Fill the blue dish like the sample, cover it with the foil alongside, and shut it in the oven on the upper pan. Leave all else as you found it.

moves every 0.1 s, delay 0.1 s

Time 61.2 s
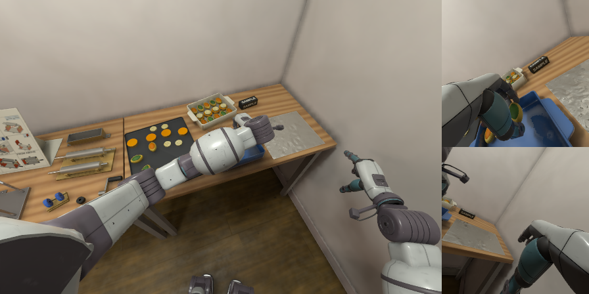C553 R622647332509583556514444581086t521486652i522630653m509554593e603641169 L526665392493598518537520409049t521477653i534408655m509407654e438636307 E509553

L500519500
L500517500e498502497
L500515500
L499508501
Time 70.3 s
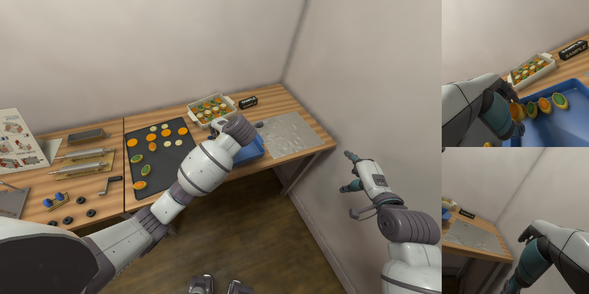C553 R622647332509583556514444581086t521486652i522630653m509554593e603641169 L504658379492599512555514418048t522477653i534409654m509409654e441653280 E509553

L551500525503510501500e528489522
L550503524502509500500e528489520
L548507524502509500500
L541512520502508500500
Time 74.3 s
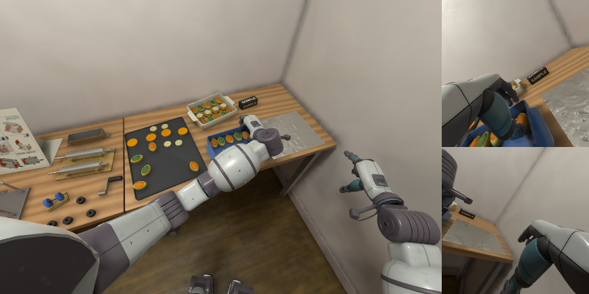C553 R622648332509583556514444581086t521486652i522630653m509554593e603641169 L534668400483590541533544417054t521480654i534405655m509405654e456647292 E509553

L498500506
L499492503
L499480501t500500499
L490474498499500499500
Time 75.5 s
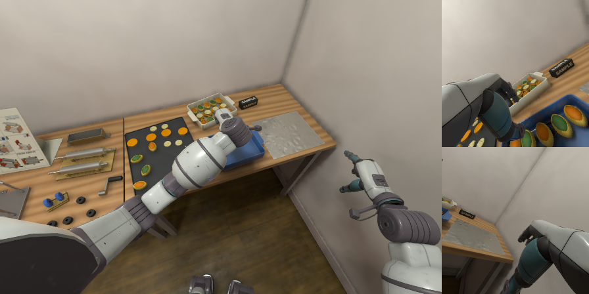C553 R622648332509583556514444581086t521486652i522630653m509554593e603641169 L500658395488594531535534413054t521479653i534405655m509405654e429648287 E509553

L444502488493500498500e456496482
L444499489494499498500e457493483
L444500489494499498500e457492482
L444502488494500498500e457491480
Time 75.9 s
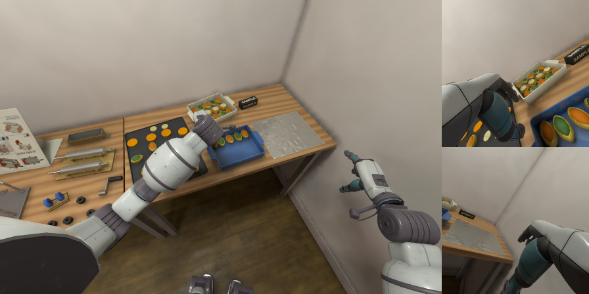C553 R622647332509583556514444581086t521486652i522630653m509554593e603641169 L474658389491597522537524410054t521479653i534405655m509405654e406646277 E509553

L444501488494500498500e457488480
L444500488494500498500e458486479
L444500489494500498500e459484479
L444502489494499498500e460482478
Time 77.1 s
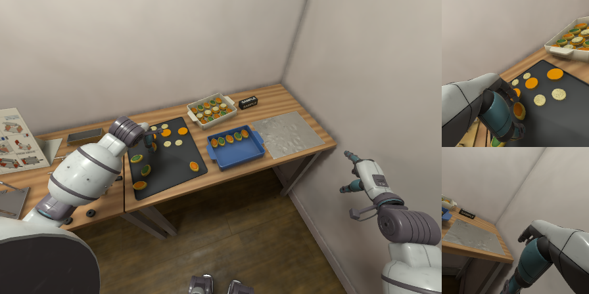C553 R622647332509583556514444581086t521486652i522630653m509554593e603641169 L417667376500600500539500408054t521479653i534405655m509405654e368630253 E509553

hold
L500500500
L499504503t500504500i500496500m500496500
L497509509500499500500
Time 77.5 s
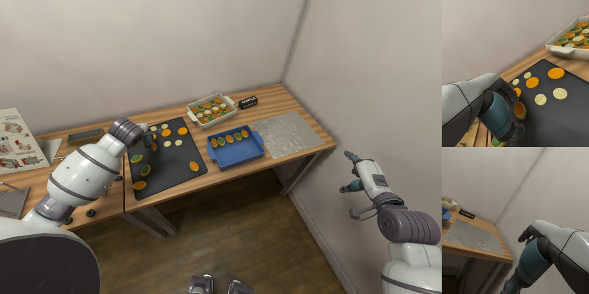C553 R621647332509583556514444581086t521486652i522630653m509554593e603641169 L416667376500600500539500408054t521479653i534405655m509405654e368630253 E509553

L497514511500498500500
L498517507
L500517502m500499500
L500516500
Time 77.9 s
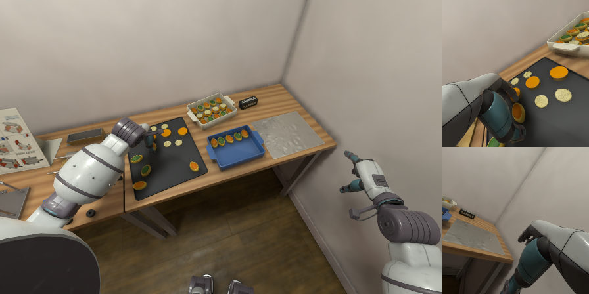C553 R621647332509583556514444581086t521486652i522630653m509554593e603641169 L415672379500600500540500409062t521483653i534401655m509401655e370631254 E509553

L500512499
L500507499
hold
hold
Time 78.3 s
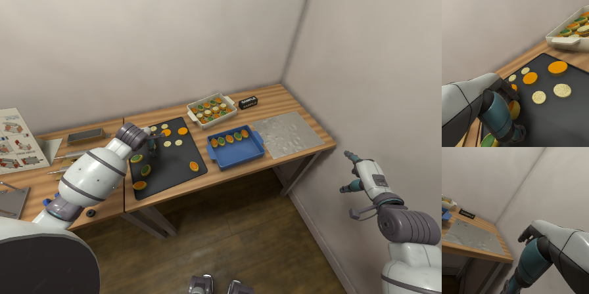C553 R622647332509583556514444581086t521486652i522630653m509554593e603641169 L415677379500600500540500409062t521483653i534401655m509401654e372633253 E509553

hold
L501500500500504500500
L501500501500508500500
L500500501500507500500
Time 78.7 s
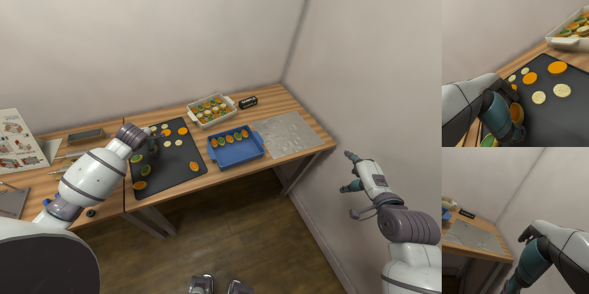C553 R621647332509583556514444581086t521486652i522630653m509554593e603641169 L416677379500600500539500408062t521483653i534401655m509401654e371632253 E509553

L500500500
hold
hold
L500500500500495500500
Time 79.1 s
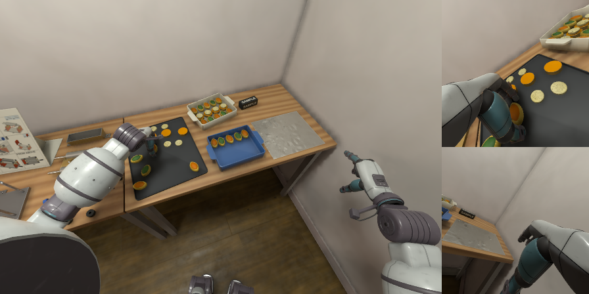C553 R622647332509583556514444581086t521486652i522630653m509554593e603641169 L416677379500600500533500406062t521483653i534401655m509400654e369631252 E509553

L500500501500492500500
L501500501500494500500
hold
hold
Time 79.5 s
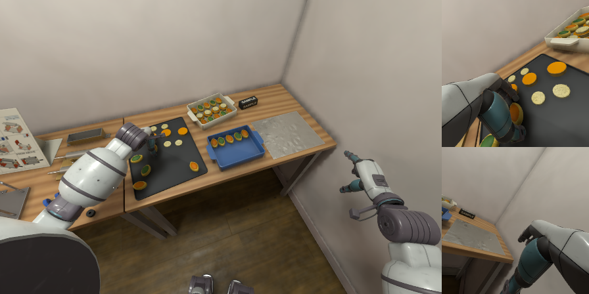C553 R621647332509583556514444581086t521486652i522630653m509554593e603641169 L416677379500600500540500408062t521483653i534401655m509400654e372633253 E509553

Lt500498500i500502500m500502500
Lt500495500i500505500m500505500
Lm500505500
Lt500496500i500505500m500505500
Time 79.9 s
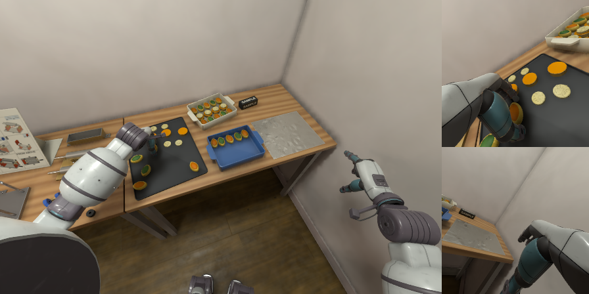C553 R622647332509583556514444581086t521486652i522630653m509554593e603641169 L416677379500600500540500408056t521481653i534404655m509404654e372633253 E509553

Lt500496500i500505500m500505500
Li500505500m500505500
Lt500502500i499500500m500505500
Lt500499500i499501500m500501500
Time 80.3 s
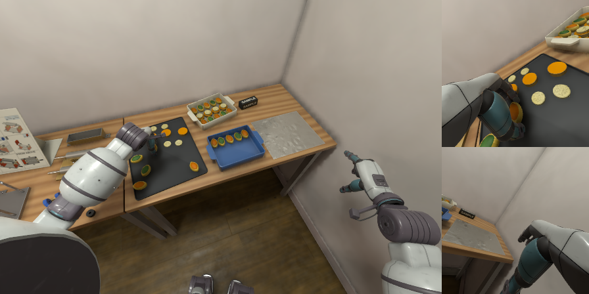C553 R622647332509583556514444581086t521486652i522630653m509554593e603641169 L416677379500600500540500408049t521479653i534409655m509409655e372633253 E509553

Lt501495500i500502500
Lt501493500
L500498500i500503499m500502499
L500488499i499504499m500503499
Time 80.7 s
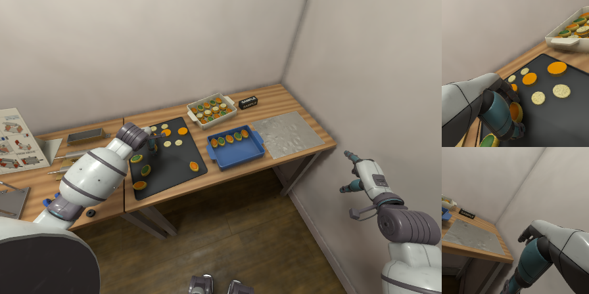C553 R621647332509583556514444581086t521486652i522630653m509554593e603641169 L416677379500600500540500408049t521478653i534408655m509409655e372633253 E509553

L500475499
L503464499e493490511
L510460498499500500500e495491515
L526467496498500499500
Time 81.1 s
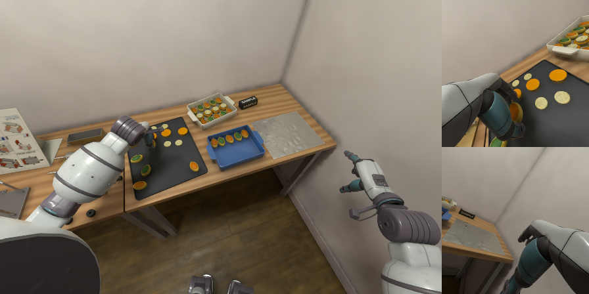C553 R622647332509583556514444581086t521486652i522630653m509554593e603641169 L417666379500600501540501408048t521478653i534409654m509410654e370631255 E509553

L542480493
L552491492498501500500
L554496492498501500500
L555500491
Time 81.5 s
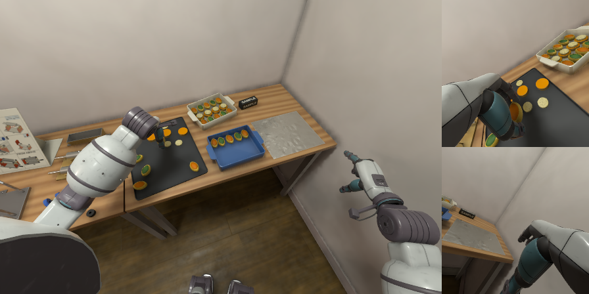C553 R622648332509583556514444581086t521486652i522630653m509554593e603641169 L434658376501600498540498408048t521478653i533409654m509410654e376634262 E509553

L556501490498501499500e533516519
L556500490498501499500e534514520
L555500491497501499500e537514519
L555500491e540514518
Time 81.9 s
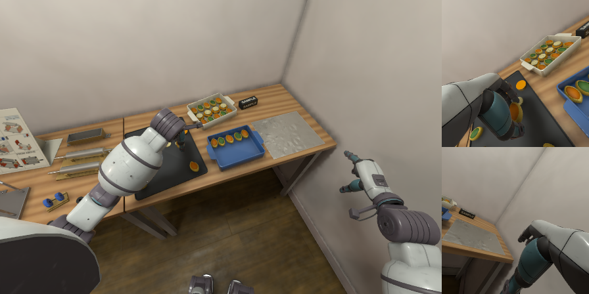C553 R622647332509583556514444581086t521486652i522630653m509554593e603641169 L458658372502600496539496408048t521478653i533409654m509410654e390641270 E509553

L555500491498500499500e540513517
L555500491498501499500e541511516
L554500491498501499500e542509514
L552505491498501499500e540509511
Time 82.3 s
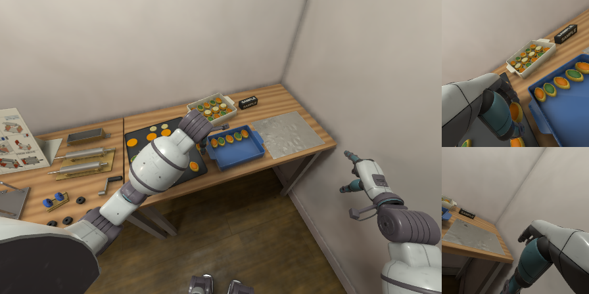C553 R622647332509583556514444581086t521486652i522630653m509554593e603641169 L481658368503600493538493408048t521478653i533409654m509410654e407646277 E509553

L549510491498501499500e537508507
L538511493e528506504
L526508496
L512506498499500499500
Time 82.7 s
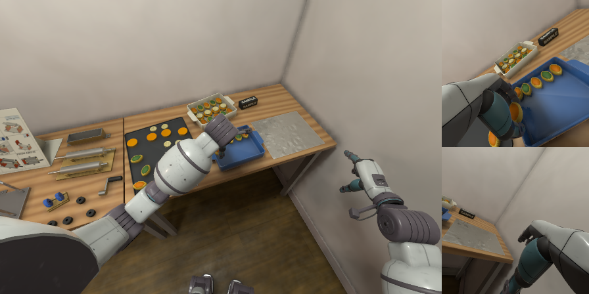C553 R621647332509583556514444581086t521486652i522630653m509554593e602641169 L499662365503600491537491408048t521478653i533409654m509410654e422650281 E509553

hold
hold
hold
L500510500
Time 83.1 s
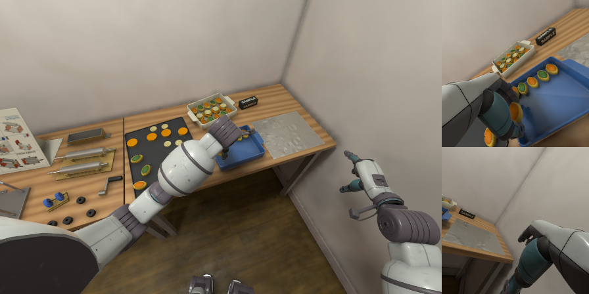C553 R622647332509583556514444581086t521486652i522630653m509554593e603641169 L501663365504599490537489408048t521478653i533409654m509410654e425650281 E509553

L500520499
L500524499
L500521500501500500500
L500518500
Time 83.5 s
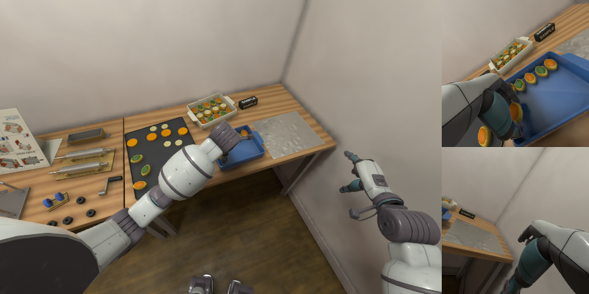C553 R622647332509583556514444581086t521486652i522630653m509554593e603641169 L501670364504599490537489408048t521478653i533409654m509410654e424651278 E509553

L500515500
L500509500
Lt500494499i500503500
hold
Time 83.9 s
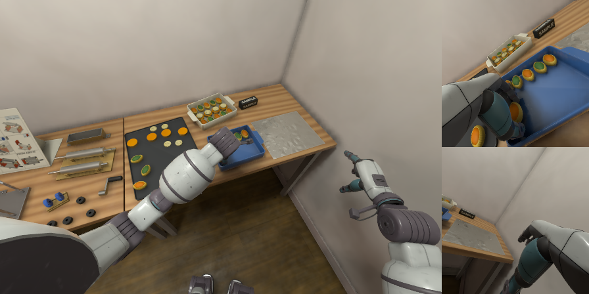C553 R622647332509583556514444581086t521486652i522630653m509554593e603641169 L501676364504599491537490408048t521478653i533409654m509410654e423652275 E509553

hold
Lt500497500i500502500m500501500
Lt500501500i499500500m500501500
Lm500499500
Lt500501500i500499500
Li500498500m500498500
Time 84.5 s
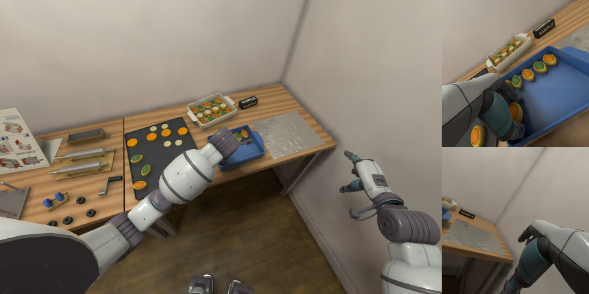C553 R622647332509583556514444581086t521486652i522630653m509554593e603641169 L501676364504600491537490408050t521479653i533408655m509409655e423652275 E509553

Lt500501500m500498500
Lt500502500i500498500m500498500
hold
Lt501500500m500498500
